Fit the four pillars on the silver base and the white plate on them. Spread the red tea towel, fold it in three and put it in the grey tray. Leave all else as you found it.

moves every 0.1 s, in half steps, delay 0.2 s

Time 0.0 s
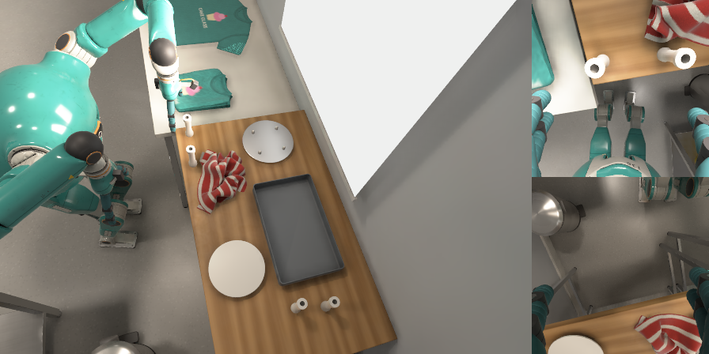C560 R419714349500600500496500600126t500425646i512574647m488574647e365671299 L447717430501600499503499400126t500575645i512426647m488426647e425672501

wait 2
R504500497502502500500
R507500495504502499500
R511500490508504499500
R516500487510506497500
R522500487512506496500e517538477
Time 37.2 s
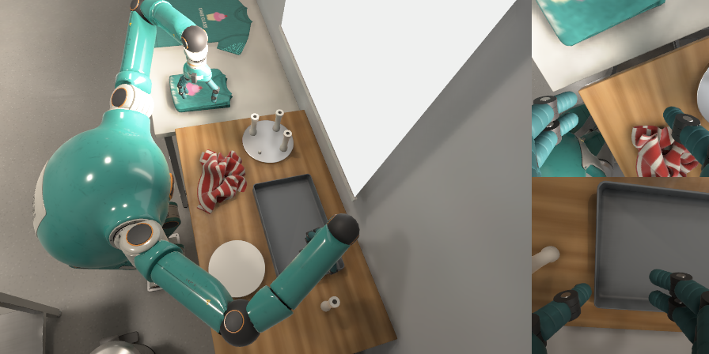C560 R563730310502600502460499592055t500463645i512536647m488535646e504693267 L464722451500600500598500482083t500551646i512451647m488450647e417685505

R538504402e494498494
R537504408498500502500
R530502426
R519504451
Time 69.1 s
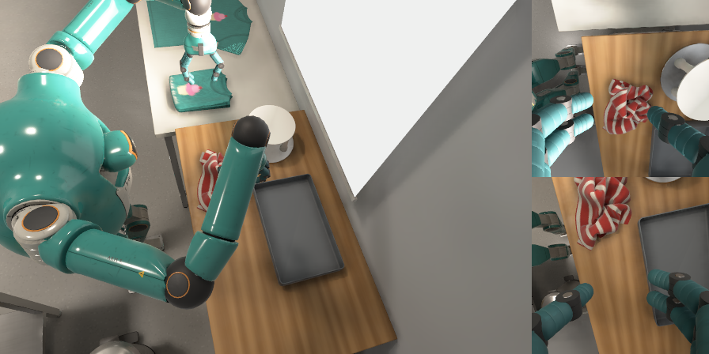C560 R504689355498599514599500512052t500465645i512534647m488533646e479659283 L470688440503599487599500517052t500535645i512466646m488466647e413656492

E473564
E461596
E452616
E451619
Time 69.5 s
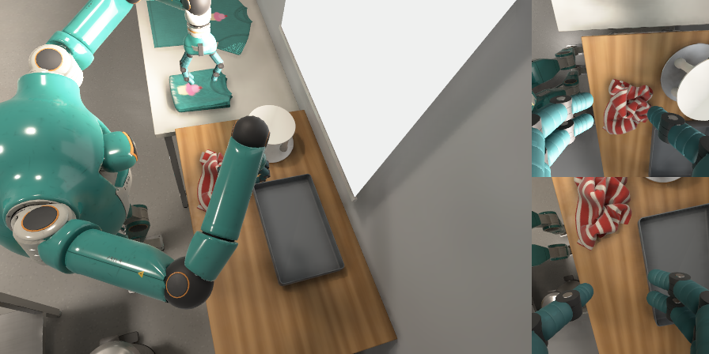C560 R504689355498599514599500512052t500465645i512534647m488533646e479659283 L470689440503599487599500517052t500535645i512466646m488466647e413656492

E457605
E469575
hold
hold
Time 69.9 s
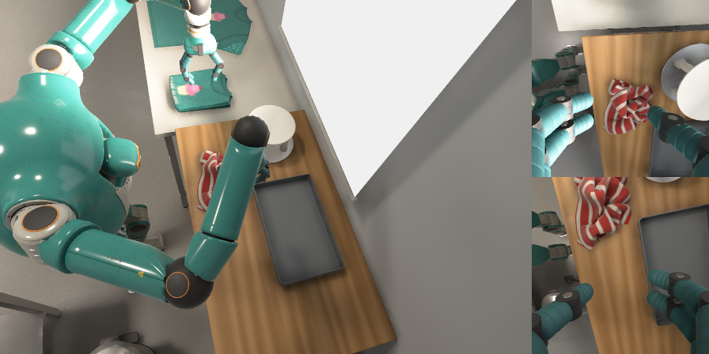C560 R504689355498599514599500512052t500465645i512534647m488533646e479659283 L470688440503599487599500517052t500535645i512466646m488466647e413656492

hold
hold
hold
hold
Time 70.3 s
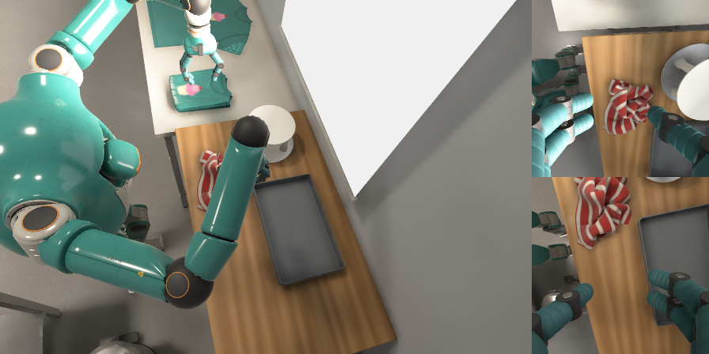C560 R504689355498599514599500512052t500465645i512534647m488533646e479659283 L470688440503599487599500517052t500535645i512466646m488466647e413656492

hold
L498510498496506497500t500492500i500508500m500505500
L497524493493514493500t500490500i500510500
L496538489490520488500t500495500i500505500m500505500
L497546487487526485500t500496500i500505500m500506500
L499550485485528485500t500498500m500506500
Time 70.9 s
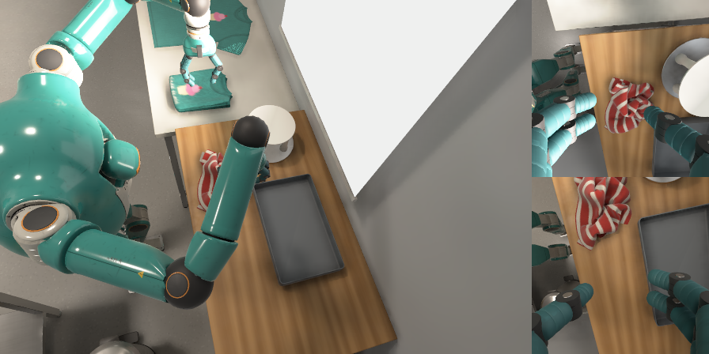C560 R504689354498599514599500512052t500465645i512534647m488533646e479659283 L470692439505598483599496510039t500528645i512473646m488469647e410659494

L497552485483530482500t500497499i500502500m500502499
L497552483486530481500t500491498i500506499m500505499
L497552485486528481500t500497500i500502500m500503500
L497554485486528481500t500495499i500504499m500506499
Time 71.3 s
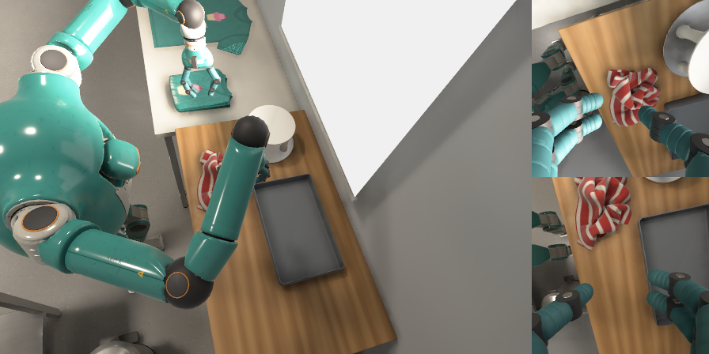C560 R504689354498599514599500512052t500465645i512534647m488533646e479659283 L470702436511595472599486492033t500526645i512476646m488475647e406664497

L497552485486528479500t500504501i500498500m500499500
L497552483488526477500i500498501
L497552485489526475500
L497552485489526475500
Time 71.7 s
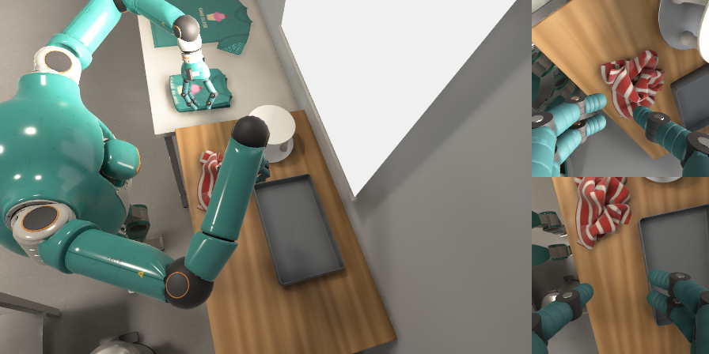C560 R504689354498599514599500512052t500465645i512534647m488533646e479659283 L469713432518590459591469473025t500521644i512479646m488479646e399671501

L497554485489526475500
L497554483489524473500
L497552483490522471500
L497554485491522472500e477532503
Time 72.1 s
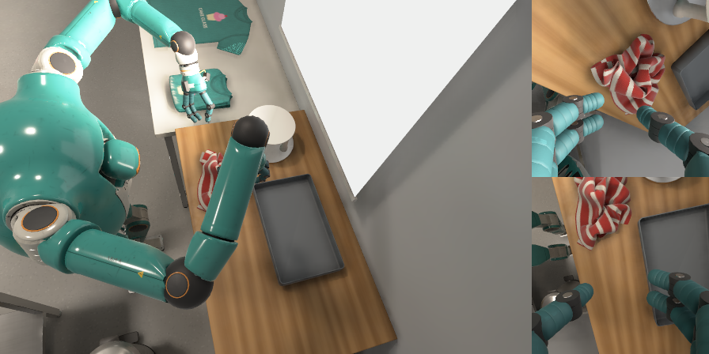C560 R504689354498599514599500512052t500465645i512534647m488533646e479659283 L469726428526581447575449458031t500525645i512476647m488476646e392680503

L498554487491522472500
L500556490492522470500
L502556492494520470500
L504552493494518470500
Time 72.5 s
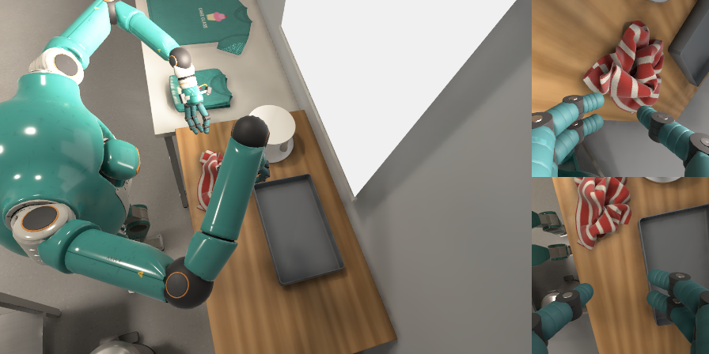C560 R504689354499599514599500512052t500465645i512534647m488533646e479659283 L469738425532570437554431452031t500525645i512476647m488476646e387689503

L503548495494516470500
L501538494497514477500
L501524496497510485500
L502512498
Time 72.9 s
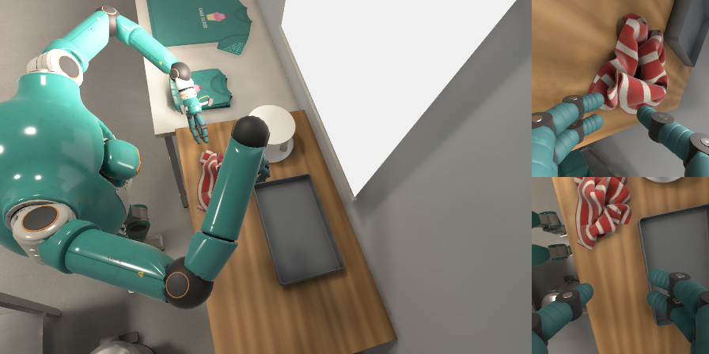C560 R504689354498599514599500512052t500465645i512534647m488533646e479659283 L469747423537561430534421449031t500525645i512476647m488476646e384698502

hold
hold
hold
L507510493
L515518487
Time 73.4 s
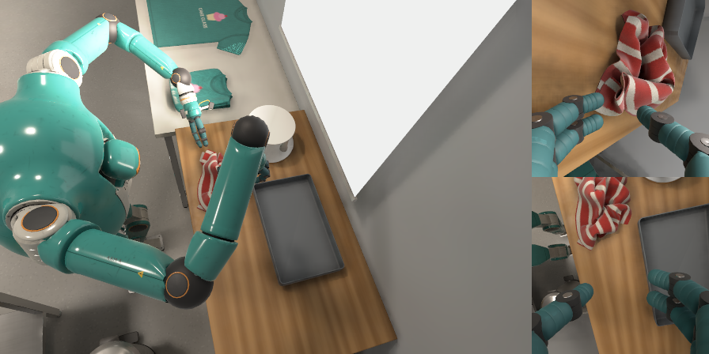C560 R504689354499599514599500512052t500465645i512534647m488533646e479659283 L470751423538557427526418449031t500525645i512476647m488476646e383702501

L518516483
L514508480
L513502478
L510500480
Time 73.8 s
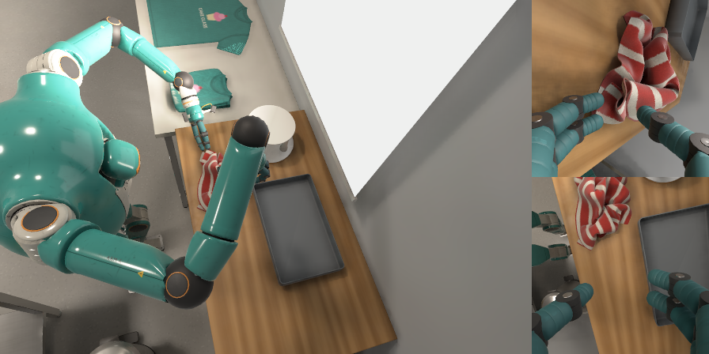C560 R504689354498599514599500512052t500465645i512534647m488533646e479659283 L473754420537557427526418449031t500525645i512476647m488476646e387706499

L506500489
L503500496
hold
Lt500496500i500505499m500503500
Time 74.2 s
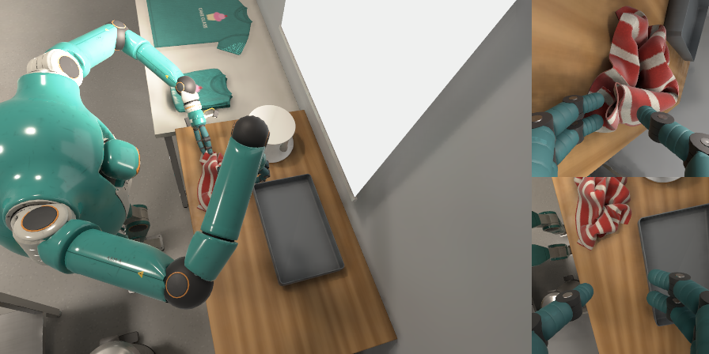C560 R504689354498599514599500512052t500465645i512534647m488533646e479659283 L474754417537557427526418449031t500525645i512476647m488476646e390707498

Li500506499m500504500
Lt500496500
Lt500496500i500504500m500504500
Lt500496500i500504500m500504500
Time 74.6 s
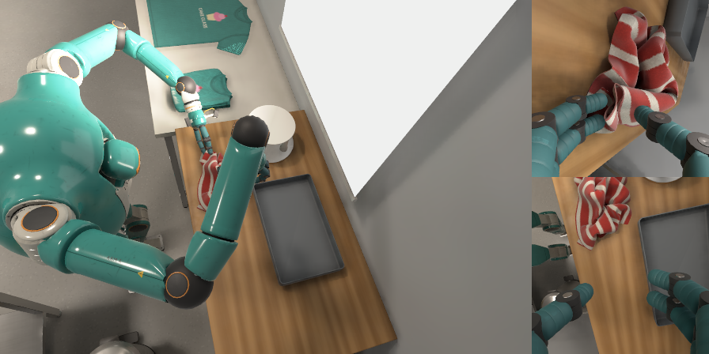C560 R504689355498599514599500512052t500465645i512534647m488533646e479659283 L474754416538557427526418449025t500521645i512480646m488478646e390707498

Lt500496500i500504500
Lt500496500i500504500m500504500
Lt500496500i500504500m500504500
Lt500496500i500504500
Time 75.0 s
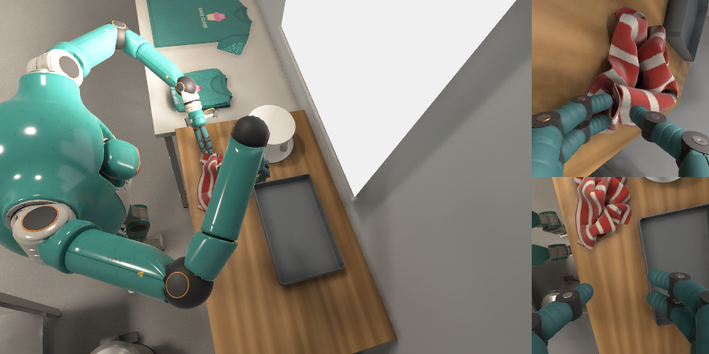C560 R504689354498599514599500512052t500465645i512534647m488533646e479659283 L474754416538557427526418449016t500517645i512485646m488482646e390707498

Lt500496500i500504500m500504500
Lt500496500i500504500m500504500
Lt500496500i500504500m500504500
Lt500496500i500504500m500504500
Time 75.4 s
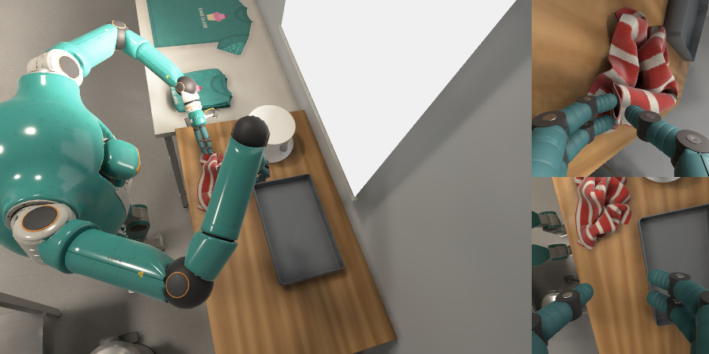C560 R504689354498599514599500512052t500465645i512534647m488533646e479659283 L474754416538557427526418449006t500512645i512490646m488487646e390707498

Lt500496500i500504500m500504500
Lt500496500i500504500m500504500
Lt500495500i500505500m500505500
Lt500494500i500506500m500505500
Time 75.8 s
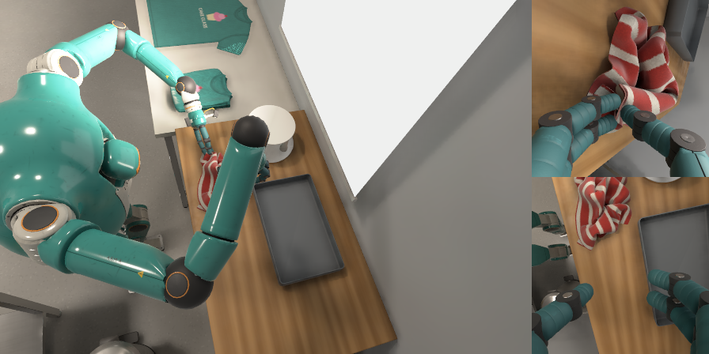C560 R504689354498599514599500512052t500465645i512534647m488533646e479659283 L474754417538557427526418449000t500509646i512492647m488490647e390707498

Lt500499499i500507499m500506499
Li500504498m500507499
Lm500508499
Lt500496498i500505498m500505499
Lt500485494i500513495m500509495
Lt500475487i500521490m500517490
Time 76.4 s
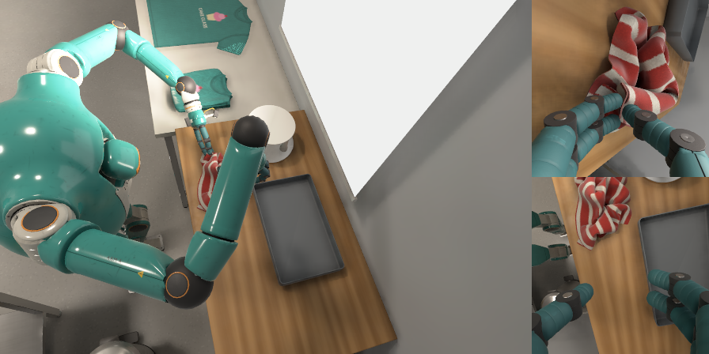C560 R504689354498599514599500512052t500465645i512534647m488533646e479659283 L474754416538557427526418449000t500511647i512493648m488494648e390707498

Lt500468480i500527485m500523486
hold
Li500527485
L500496502m500521488
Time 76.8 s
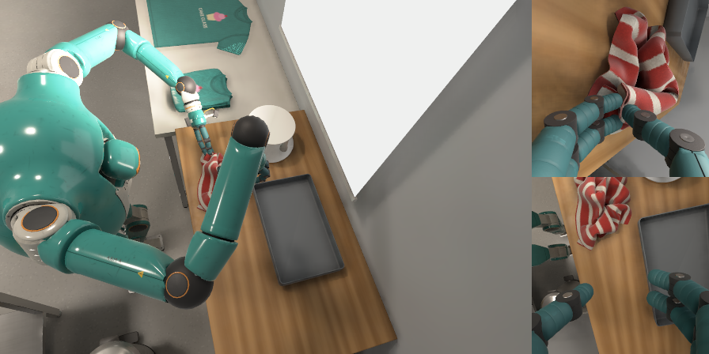C560 R504689354498599514599500512052t500465645i512534647m488533646e479659283 L474754416538557427526418449000t500510646i512493648m488496646e390707498

L497482504
L496464507
L494450511
L493446513
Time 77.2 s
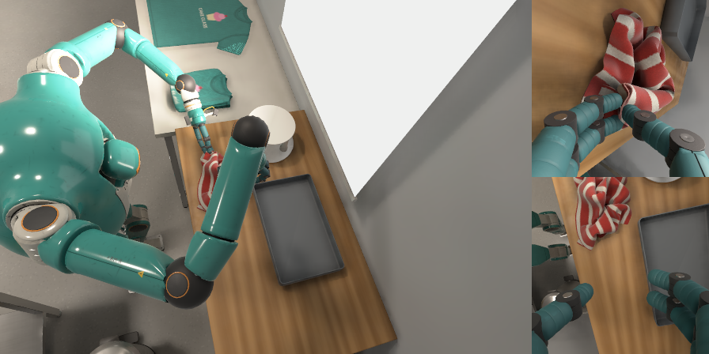C560 R504689355498599514599500512052t500465645i512534647m488533646e479659283 L474751417538557427526418449000t500510646i512493648m488496646e390706499

L494452511
L496462507
L497480504
hold
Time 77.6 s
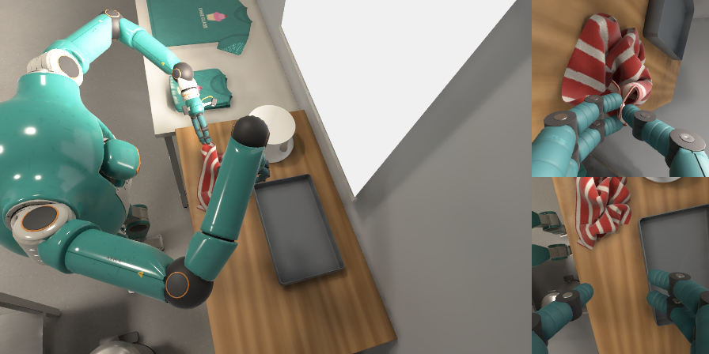C560 R504689354498599514599500512052t500465645i512534647m488533646e479659283 L473740420538557427526418449000t500510646i512493648m488496646e388699501

L500500500
hold
hold
hold
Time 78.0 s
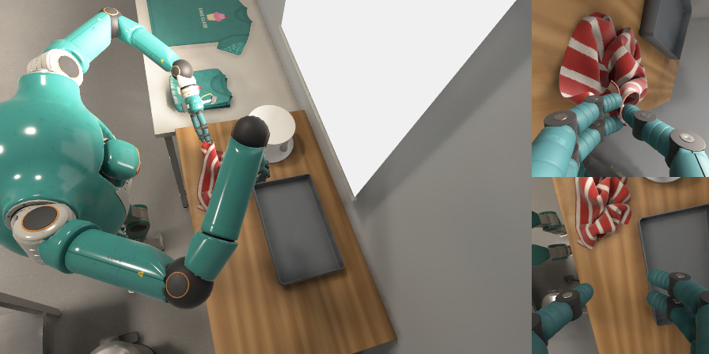C560 R504689354498599514599500512052t500465645i512534647m488533646e479659283 L472739420538557427526418449000t500510646i512493648m488496646e387697502

hold
hold
hold
hold
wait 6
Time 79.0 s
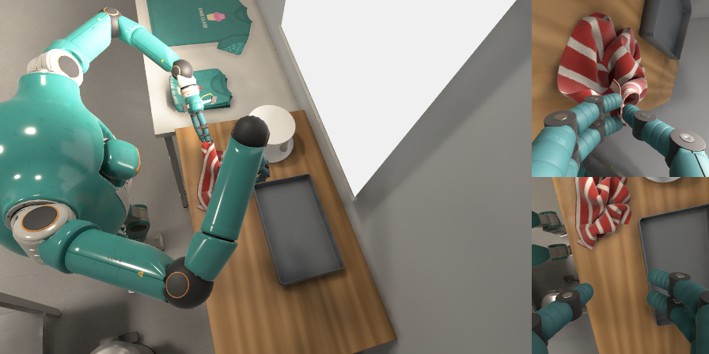C560 R504689354498599514599500512052t500465645i512534647m488533646e479659283 L473739420538557427526418449000t500510646i512493648m488496646e387697502

hold
hold
hold
hold
hold
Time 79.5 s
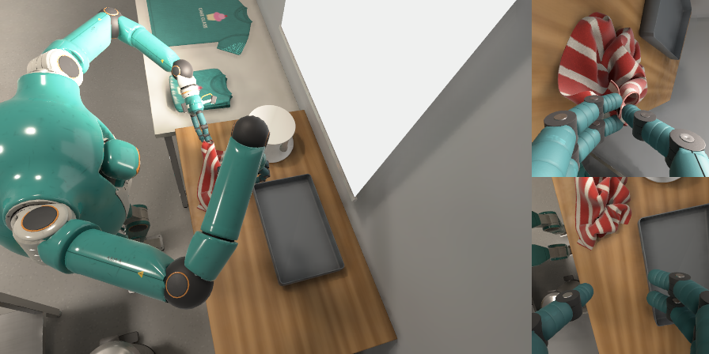C560 R504689354498599514599500512052t500465645i512534647m488533646e479659283 L473739420538557427526418449000t500510646i512493648m488496646e387697502

hold
hold
hold
hold
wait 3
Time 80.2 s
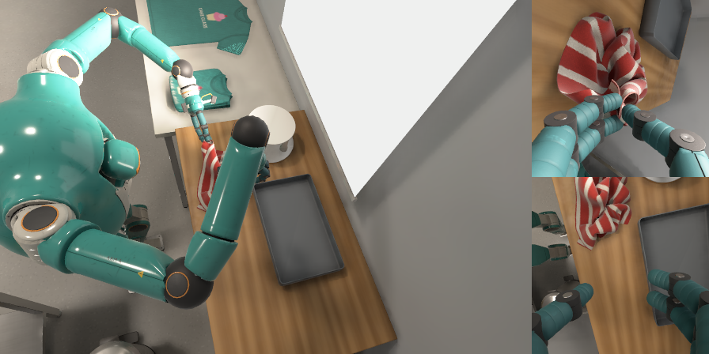C560 R504689354498599514599500512052t500465645i512534647m488533646e479659283 L473739420538557427526418449000t500510646i512493648m488496646e387697502

hold
hold
hold
hold
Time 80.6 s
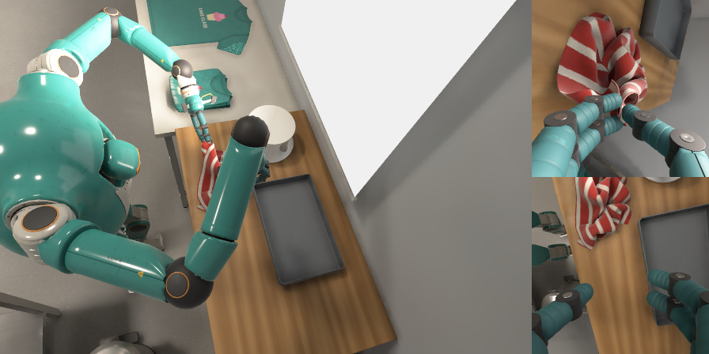C560 R504689354498599514599500512052t500465645i512534647m488533646e479659283 L473739420538557427526418449000t500510646i512493648m488496646e387697502

hold
hold
hold
hold
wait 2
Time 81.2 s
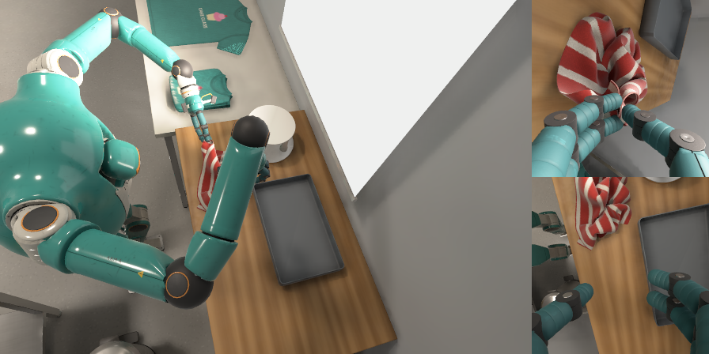C560 R504689354498599514599500512052t500465645i512534647m488533646e479659283 L473739420538557427526418449000t500510646i512493648m488496646e387697502

hold
hold
hold
hold
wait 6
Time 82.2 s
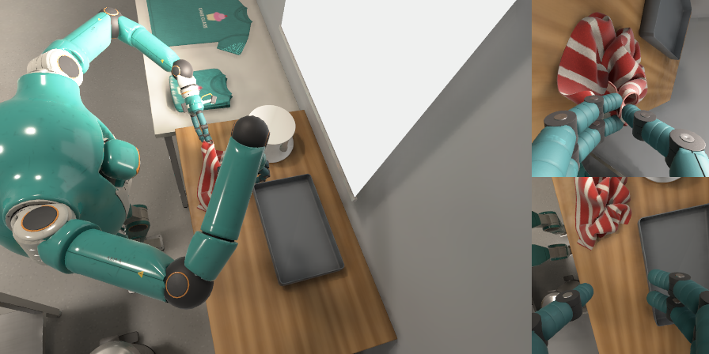C560 R504689354498599514599500512052t500465645i512534647m488533646e479659283 L473739420538557427526418449000t500510646i512493648m488496646e387697502

hold
hold
hold
R500502500500496498500 L505482497
R500504498503492495500e494492489 L507462495500498500500
